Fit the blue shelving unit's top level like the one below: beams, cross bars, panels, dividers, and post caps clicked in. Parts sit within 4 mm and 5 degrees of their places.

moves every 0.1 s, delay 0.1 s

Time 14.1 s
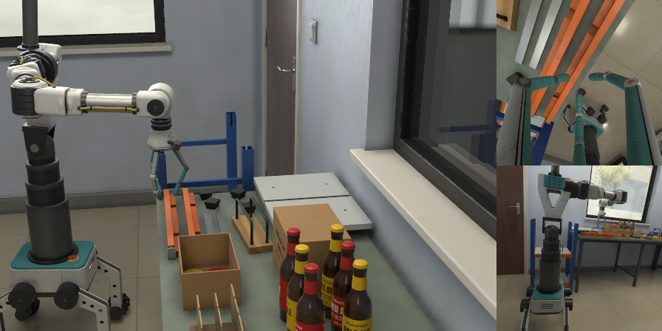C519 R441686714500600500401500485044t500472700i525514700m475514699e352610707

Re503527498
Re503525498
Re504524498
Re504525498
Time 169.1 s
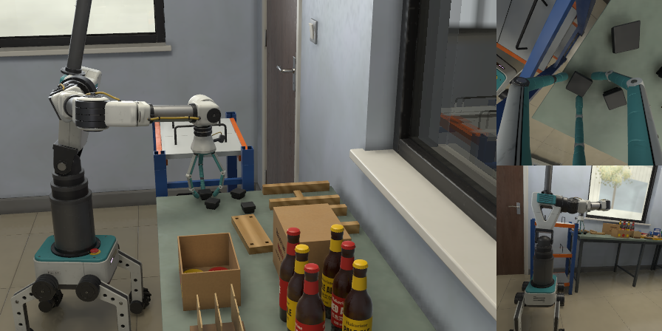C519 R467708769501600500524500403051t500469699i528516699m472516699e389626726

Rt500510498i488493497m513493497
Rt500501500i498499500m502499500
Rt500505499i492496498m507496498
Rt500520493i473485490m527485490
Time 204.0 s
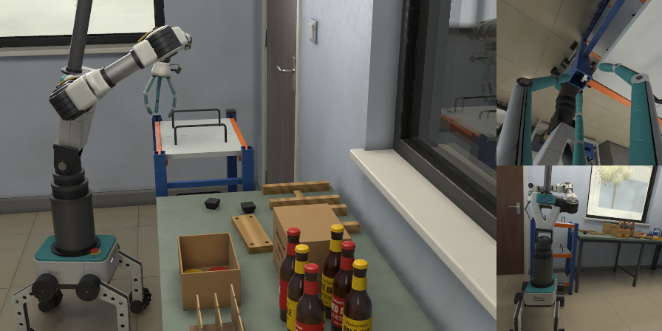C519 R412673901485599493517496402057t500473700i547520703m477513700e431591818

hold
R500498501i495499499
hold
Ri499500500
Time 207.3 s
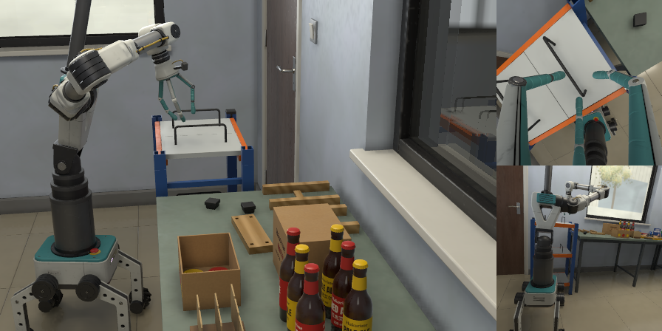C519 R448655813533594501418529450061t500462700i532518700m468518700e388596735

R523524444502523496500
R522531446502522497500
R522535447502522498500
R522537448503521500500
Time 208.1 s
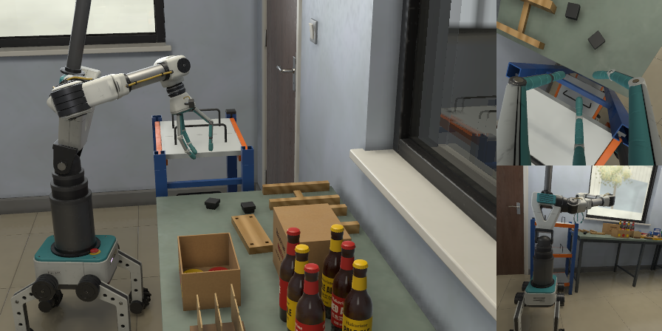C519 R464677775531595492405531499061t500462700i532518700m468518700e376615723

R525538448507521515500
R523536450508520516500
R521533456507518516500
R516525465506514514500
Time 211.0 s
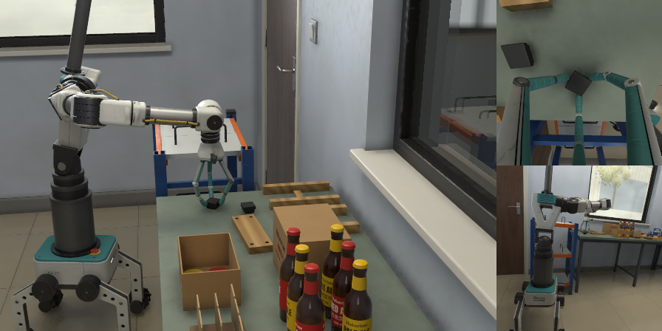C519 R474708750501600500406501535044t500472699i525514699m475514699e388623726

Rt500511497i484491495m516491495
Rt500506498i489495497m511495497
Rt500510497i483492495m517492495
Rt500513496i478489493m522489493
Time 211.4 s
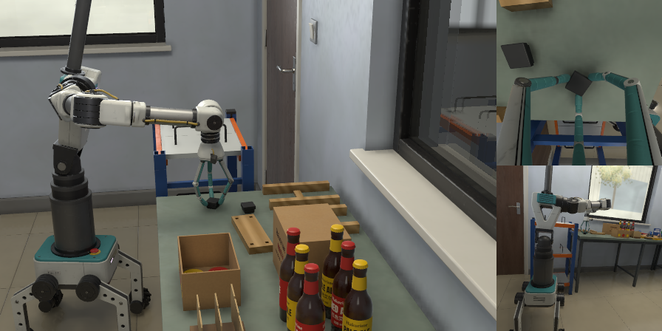C519 R474708750501600500406501535041t500474698i524513699m476513699e388623726

hold
Rm522489493
Ri478489493
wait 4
R499497501
hold
hold
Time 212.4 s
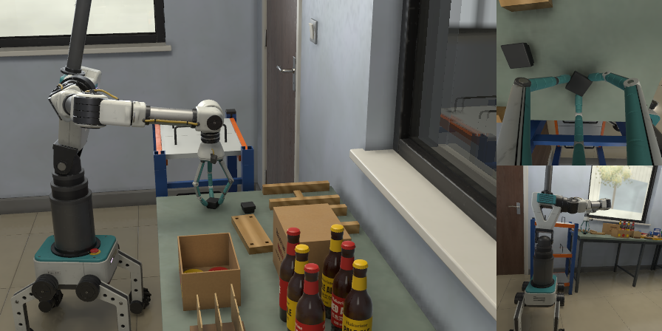C519 R474708750501600500406501535040t500475698i524513699m476513699e388623726

hold
Rt500512497i477489492m523490492
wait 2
R499494502
R500489504499500499500
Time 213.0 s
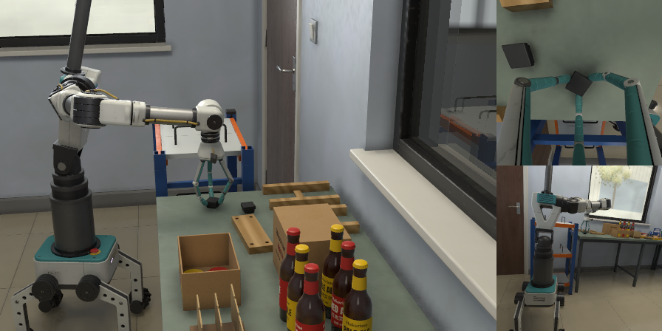C519 R474707750501600500406501535040t500475698i524513699m476513699e388623726

R503479509498498496500
R506470517496495492500e499490501
R511461527494492488500e497485502
R515455536493489485500i476490492m523490493e499482504
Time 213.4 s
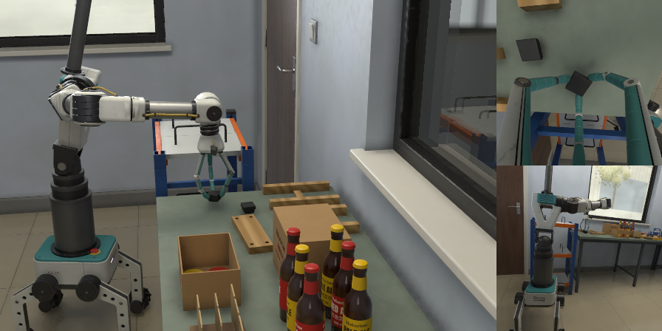C519 R476701753506600498406507532040t500475698i524513699m476513699e388622726

R518452542493488484500e503482506
R521451544494487485500e509480510
R522451545495486489500
R524450546497486493500
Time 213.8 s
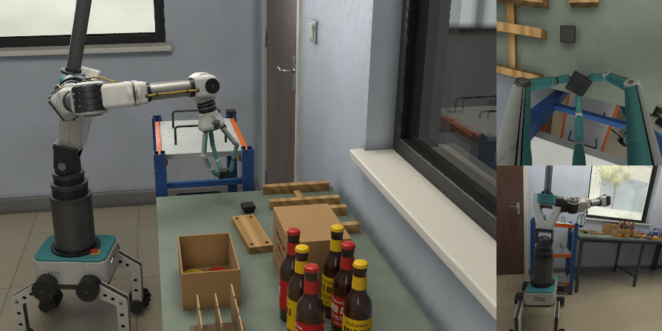C519 R484685765524597492405525518040t500475698i523513699m476513699e388615728

R526455547499485500500
R529461548500485507500
R532471549501485515500
R533481550501485520500
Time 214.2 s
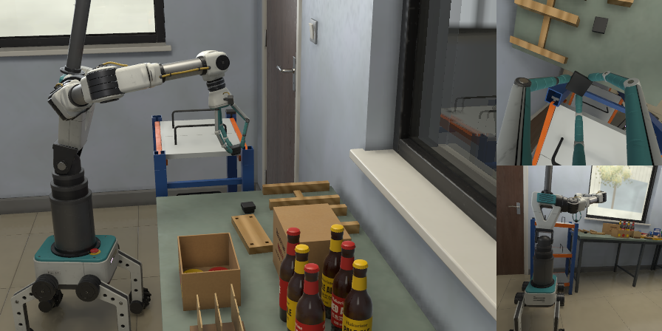C519 R493670781524597494403524501040t500475698i523513699m476513699e398607736

R530493545501486520500e561495564
R523501536501489518500
R513505523501493511500
R506505512501497506500t500511497i476491492m524491492
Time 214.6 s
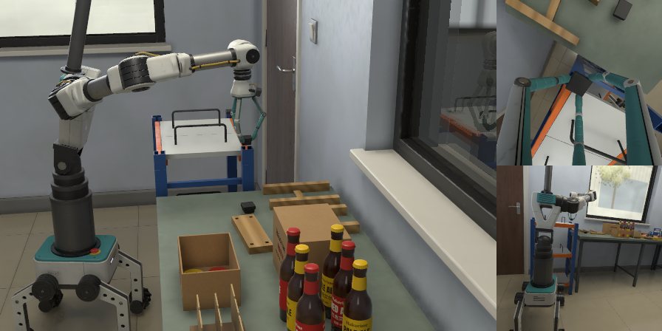C519 R502668795502600498401501486040t500475698i523513699m476513699e418603756

R501504504500499502500
hold
R499499501
hold
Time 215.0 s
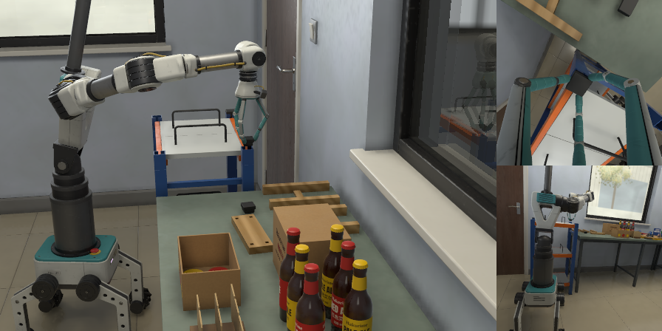C519 R503670797498600498401498484040t500475698i523513699m476513699e423605761

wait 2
R498502501
R498506502501501499500
R498510501
R498511501
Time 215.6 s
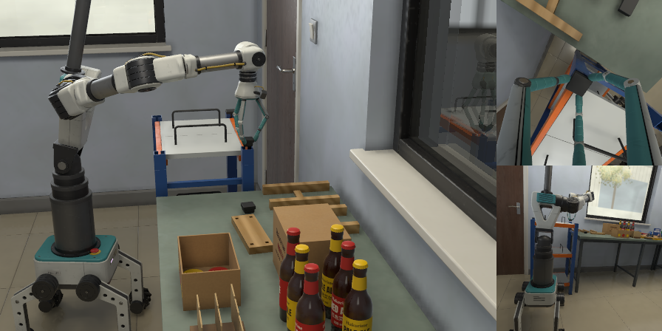C519 R503671797499600498401498484040t500475698i523513699m476513699e422605761

R498511501
R498510502
R499506501
hold
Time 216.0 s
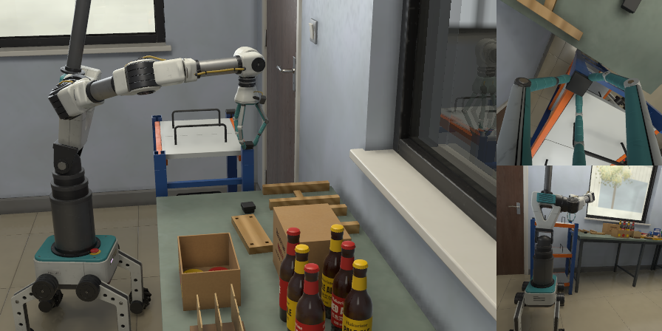C519 R503675797499600499401499485040t500475698i523513699m476513699e422607760

Rt500510498i475491492
hold
hold
Rt500522493i462484484m538484485
Rt500535487i447475472m552475473
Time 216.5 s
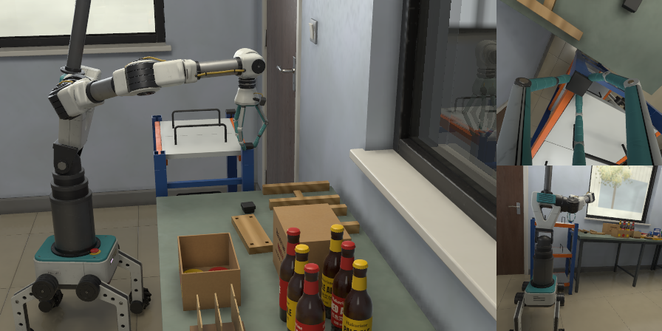C519 R503676797499600499401499485040t500475698i523513699m476513699e422607759

R499502501t500535487i446474471m553474472
R498506501m554474471
R498510501t500533487
R498514501i446474471
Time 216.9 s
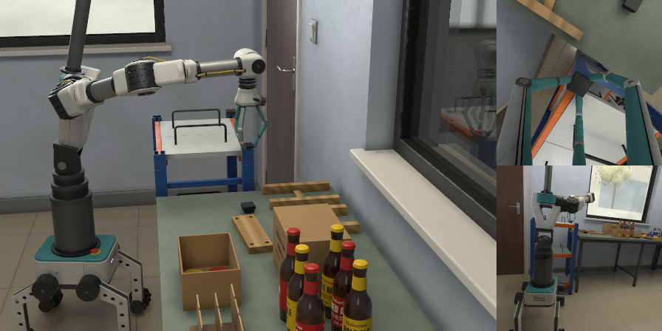C519 R503676797499600499401499485037t500478697i523513698m477513698e422607759

R498516501m553475472
Rt500535486i449471473m550472474
hold
R497513500
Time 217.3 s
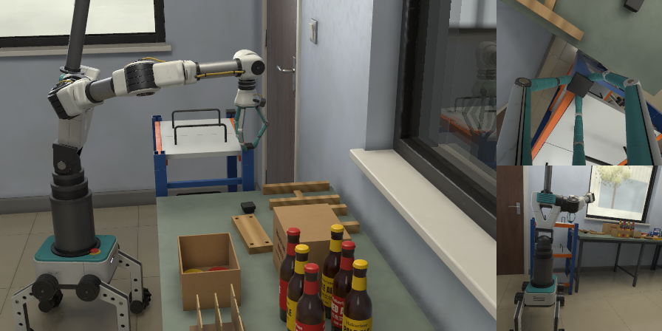C519 R503677797500600499401500485035t500479696i523511698m478511697e423608759

hold
hold
R497505500
R497498500t500526491i460480483m538480484
R497497501t500509497i486493496m514493496
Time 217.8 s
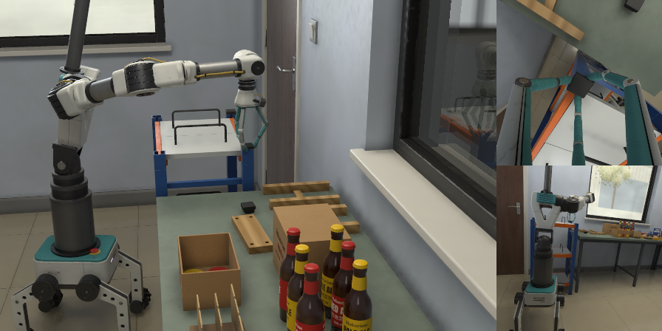C519 R503677797500600499401500485035t500479696i523510698m477510697e423608759

Rt500499500i501500500m501500500
Rt500499500i501500500m500501500
Rt500499500i501501500m499501500
Ri501501500m499501500
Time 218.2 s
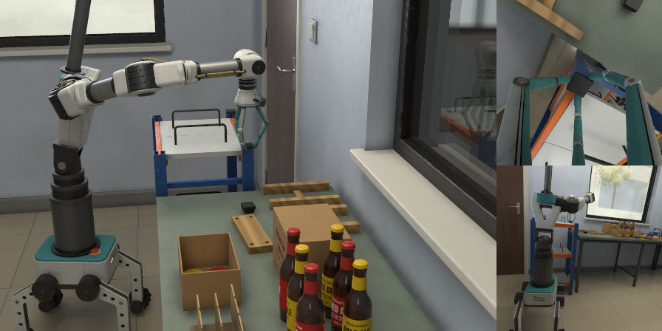C519 R503677797499600499401499485040t500475696i526511698m475511698e422608759

Rt500498500i502502500m498502500
Rt500498500i502502500
hold
hold
R499498501t500497501i501502500m499502500
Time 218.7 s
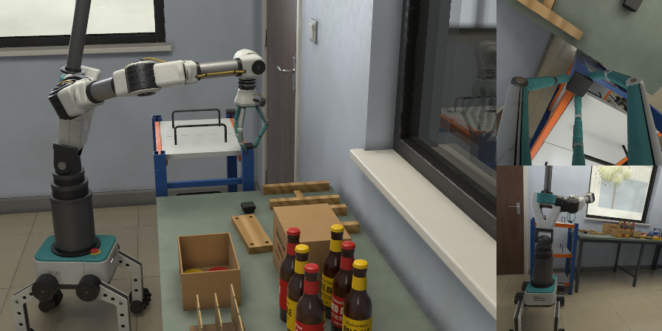C519 R503677797499600499401499485046t500473696i528513698m473513698e422608759

R499495501t500495502i501503501m498503501
R499490500t500493502i502504501m497504501
R499484498500502498500t500494502i503504501m496504501
R498479494500505496500t500496501
R497478486500511492500
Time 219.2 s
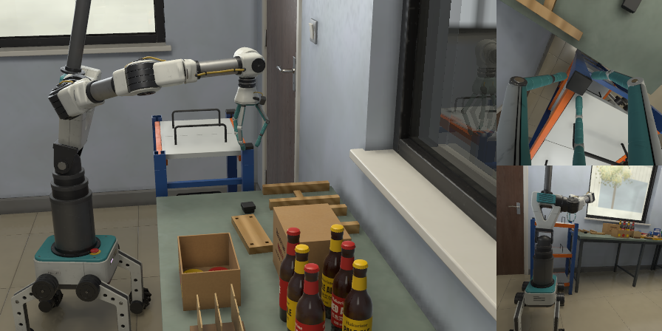C519 R503675797499600499401499485057t500465699i530517699m470517699e422607759

R496480478500517488500t500499500m499501500
R496487468500524484500t500499500e468493467
R496494461501529482500
R496504456503533482500
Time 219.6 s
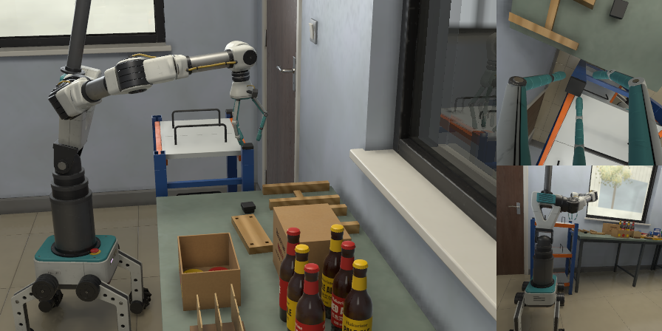C519 R503668790511599498401511502061t500463699i532518700m468519699e415604752

R497512454504535484500
R498522452505537489500
R500530451506538494500
R501535451508538500500
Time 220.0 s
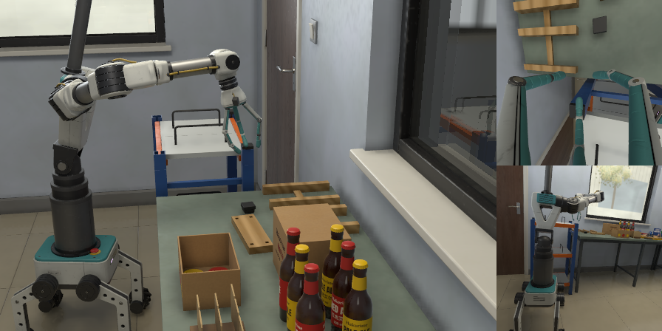C519 R503671774528596494413529541061t500463699i532518700m468519699e402606740

R502537450509537504500
R502536451510536509500e513517502
R503535453510535512500
R504531457509532514500
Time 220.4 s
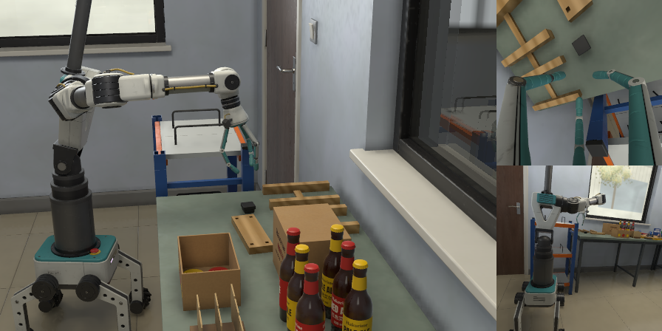C519 R503684757522597492439520576061t500463699i532518700m468519699e401612736

R503527463508528514500
R503520472506521512500
R501513481504515508500
R500506490502508504500
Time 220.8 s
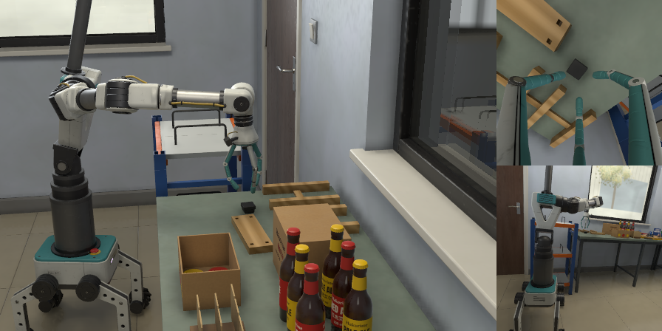C519 R503694744504600498466503594061t500463699i532518700m468519699e410617741

hold
hold
hold
R499506502
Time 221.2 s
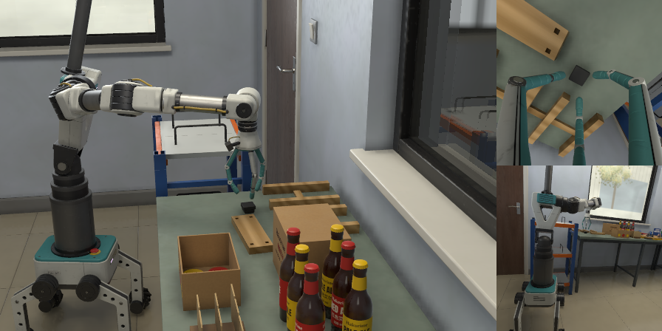C519 R503696741500600500473500596061t500463699i532518700m468519699e413619743

R498514501
R498525501500500501500
R498529500
R498525500
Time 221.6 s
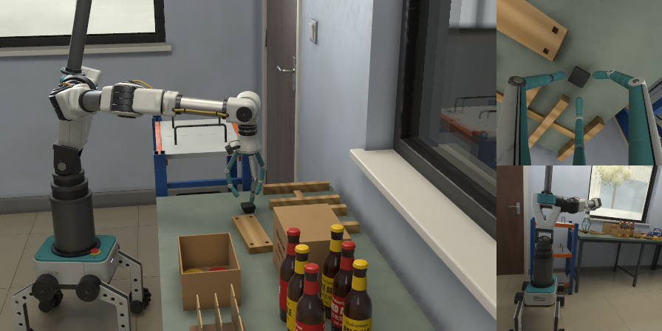C519 R503700741500600500473500596061t500463699i532518700m468519699e413621743

R498517501
R498507501
hold
hold
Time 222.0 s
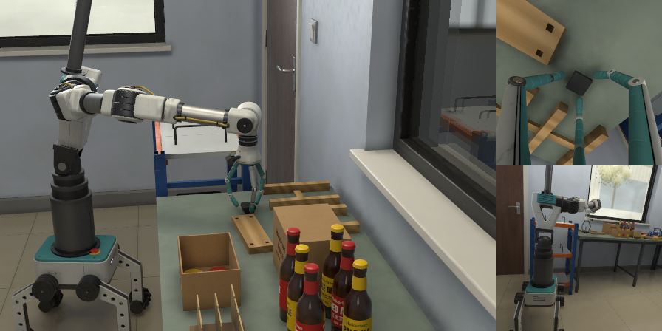C519 R503708741500600500473500596061t500463699i532518700m468519699e413624742

Rt500502500i497499500m502499500
Rt500505500i496497500m504498500
Ri496497500m504498500
Rt500505500i496497500m504498500
Rt500504500i496498500m504497500
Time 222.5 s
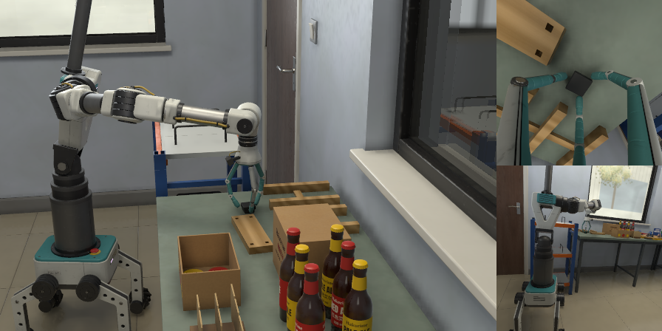C519 R503708741500600500473500596053t500467699i528516700m471517699e413624742

Rt500502500m502498500
R499499501t500507498i490494497m510494497
Rt500513496i482490494m517491495
Rt500517495i477488492m522488493
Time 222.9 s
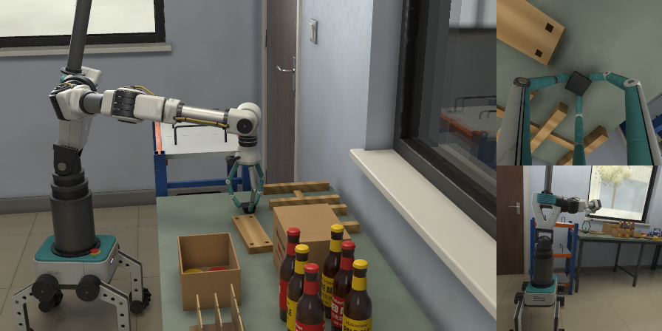C519 R503708741500600500473500596044t500472699i524513699m474514699e413624742

Rt500515496m522488493
hold
Rt500513497
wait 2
R497494502
R495489503499501498500
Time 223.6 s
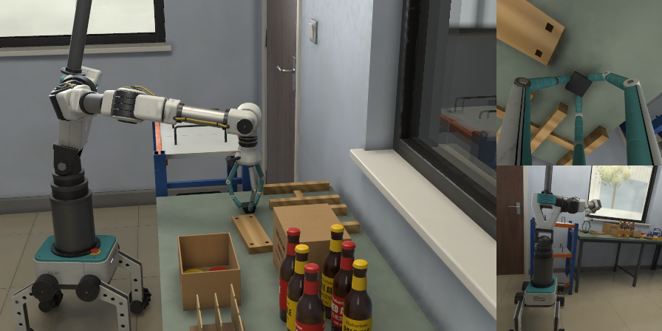C519 R503708741500600500473500596040t500475698i523512699m476513698e414625742

R487480507497501494500
R478474512495501490500
R465470520493501484500i477489493m523489493
R456469526492502481500e434494459
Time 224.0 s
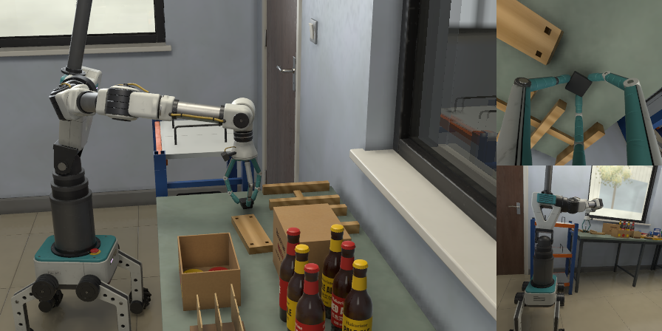C519 R500703742505600497474504596040t500475698i523512699m476513698e407621738

R449468531492502478500e430502460
R444467535492502477500
R442466537493501479500
R440467537495502483500
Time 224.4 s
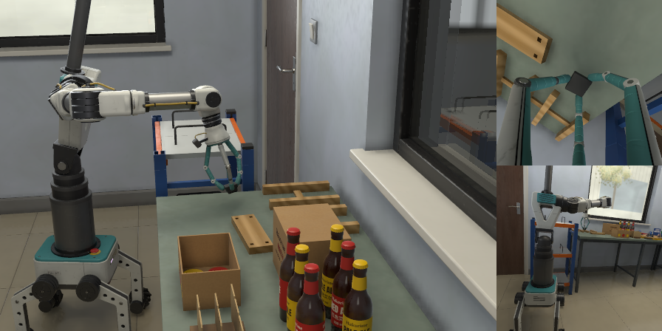C519 R487693751529595487479520596040t500475698i523512699m476513699e384619725

R442467536497502489500
R443467536500502494500
R444465535502502501500i477490493m523490493
R445465534505502508500
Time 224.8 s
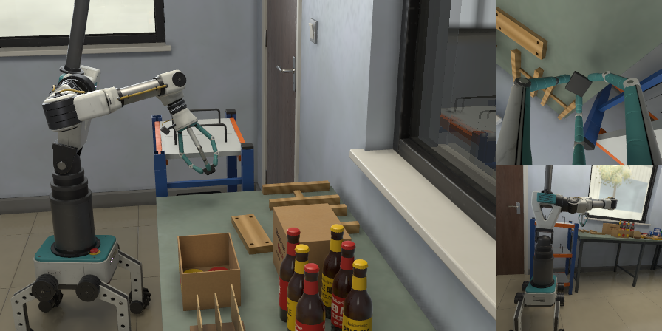C519 R469681762545588482486527595040t500475698i523512699m476513699e368623719

R446466534508502516500
R447469534510502523500
R448475534511502527500
R448483534511502529500
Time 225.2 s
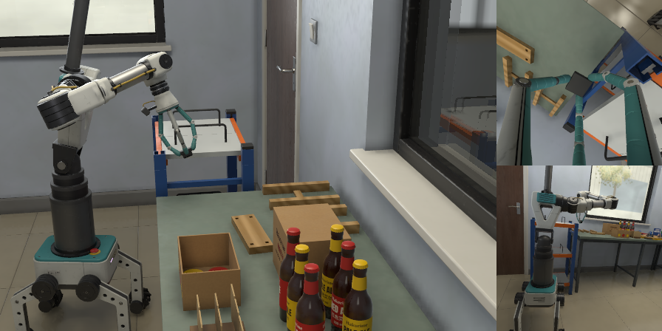C519 R450671774533594487486518597040t500475698i523513699m476514699e368621719

R453493531510501525500
R461501526508501519500t500512497i476490492
R473505518505501511500
R484506511
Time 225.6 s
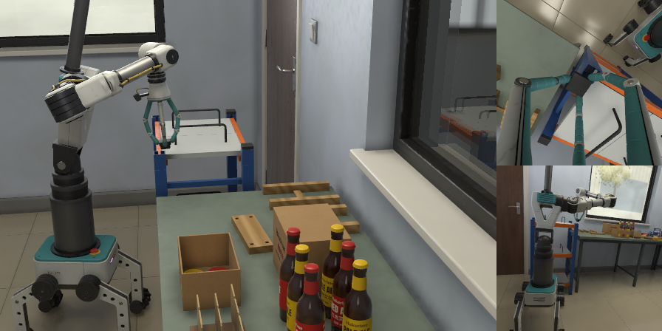C519 R432668784506600498485503599040t500475698i523513699m476514699e372617721

R492504505
R497502503500500501500
R499500502500500501500
hold
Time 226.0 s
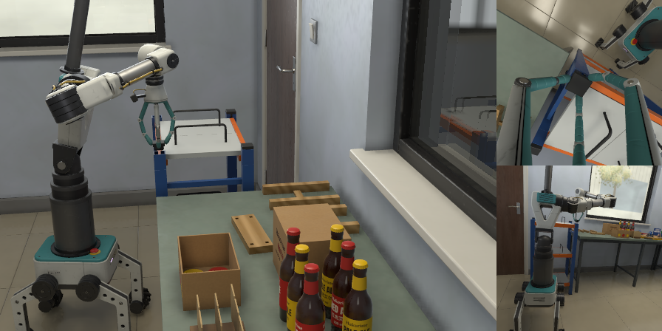C519 R428670787501600500485500599040t500475698i523513699m476514699e373618721

R499499501
hold
R499500500i476491492m524490492
R500503500501500499500
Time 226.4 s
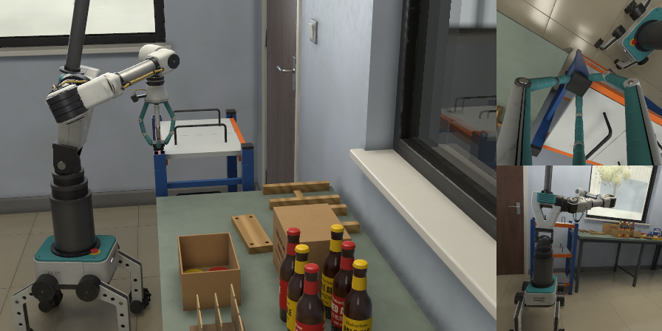C519 R428670787500600500485500599040t500475698i523513699m476514699e373618721

R500507500
R500511500
R499512501500499499500
R499512501
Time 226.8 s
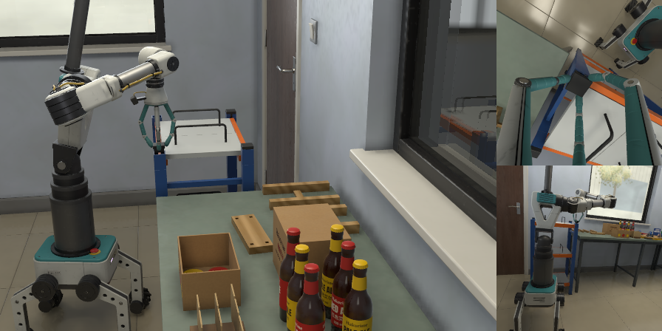C519 R428673787501600501485499599040t500475698i523513699m476514698e372619720

R499509501
R499505501
hold
R499500501
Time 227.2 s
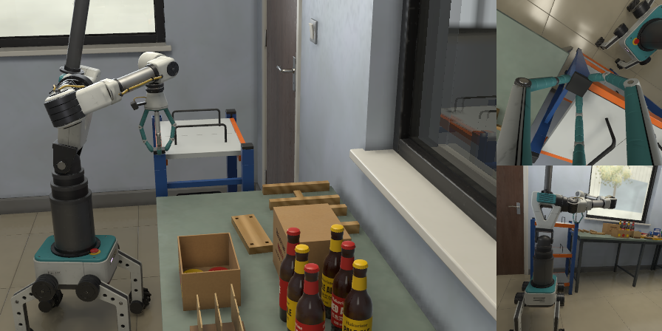C519 R428676787501600501484499599040t500475698i523513699m476514698e371621720

hold
Ri475491492m525491492
Ri474490491m526490492
Rt500525492i459482482m541481483
Rt500536486i447474472m553474472
R499502501m554474472
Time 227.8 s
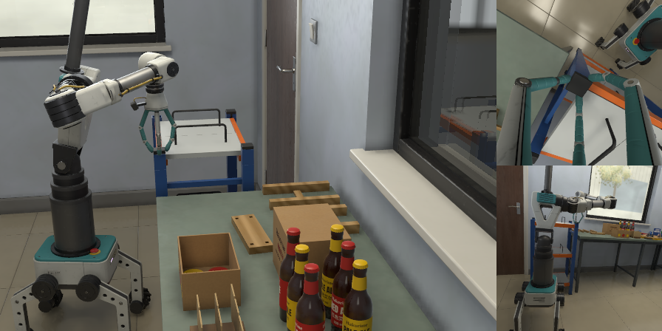C519 R428676787501600501484499599038t500477697i522513698m476514698e371621720

R499506502i447474471
R499510502i446474471m554474471
R500513502e496505498
R500514502e496504498
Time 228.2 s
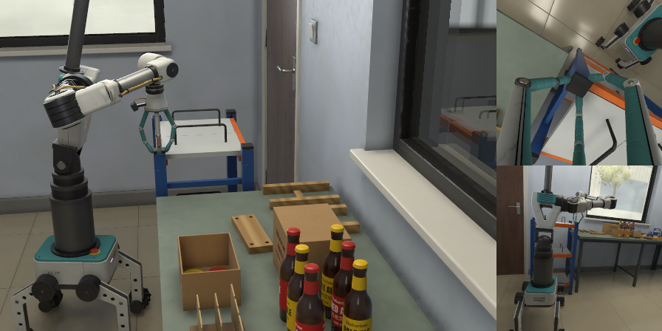C519 R428677786502600501485499599037t500477697i522512698m476513698e371621720

Rt500536485i450472473m550472474e495504498
hold
hold
hold
R499504502
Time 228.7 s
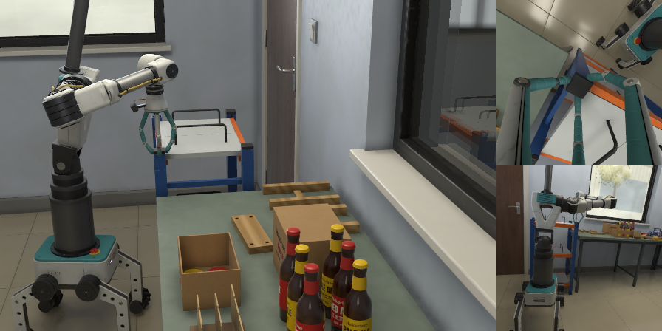C519 R428678786502600501485499599035t500478696i522510697m476510697e371621720

R499499502t500527491i461480484m539480484
R499498502t500509497i486493496m514493496
Rt500499500i500500501m500500501
Rt500499500i501500500m499500500
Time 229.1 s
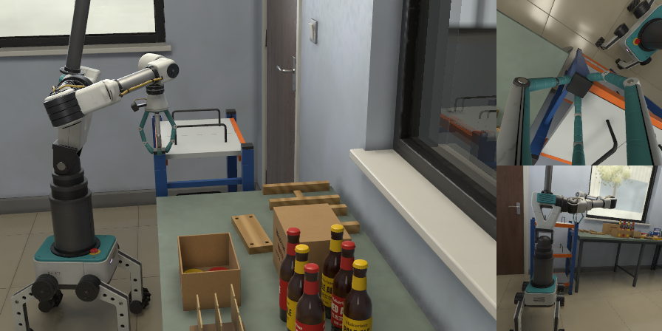C519 R428677786501600501484499599038t500476696i523511698m476511698e371621720

R499499502t500499500m499500500
Rt500499500i501501499m499501499
Rt500499500m499501500
Rt500499500m499501500
R499498501i500501500
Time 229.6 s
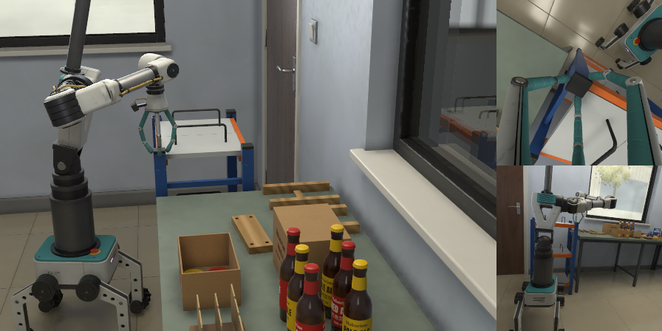C519 R429677787501600501484499599044t500473696i526512697m473512698e371621720

R499495501
R499490501t500498500i502502500m498501500
R499483502501500498500t500489502i509506501m493506501
R498477502503500496500t500489503i509507502m493507502
R497473503505500492500t500491502m494506501
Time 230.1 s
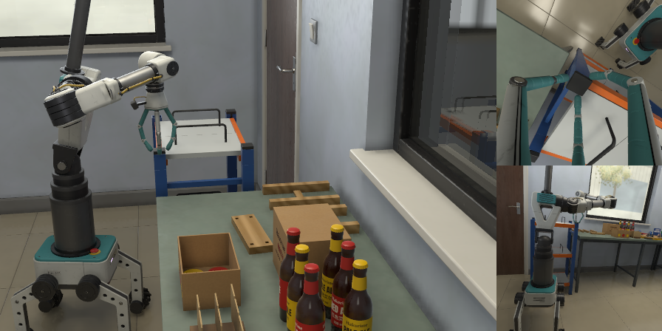C519 R429675787502600501484499599052t500468697i529514698m470514698e371620720

R495473503507500488500t500496501i502503501
R495474505509500484500
R494476505510500481500i501501500
R494478505510500481500
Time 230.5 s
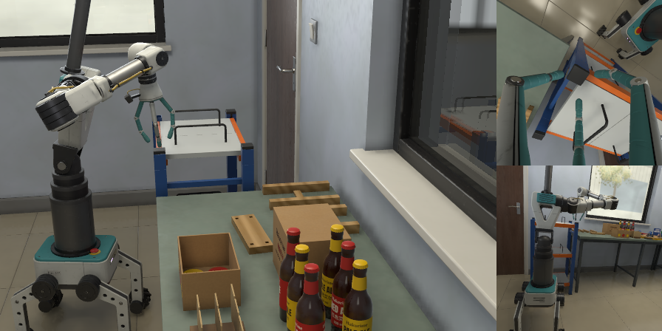C519 R428666788514599508484494599069t500459699i535520700m464520699e364623718

R495481505509500482500t500499500
R496485505508500486500
R497489504506500490500
R498493503
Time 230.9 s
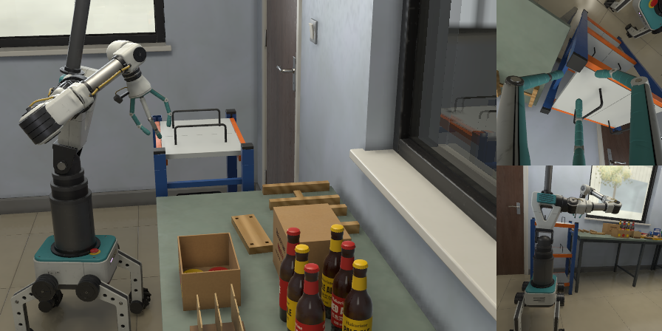C519 R428660790534592519482487598070t500459699i536521699m464520699e353632716

hold
Rm500501500
hold
hold
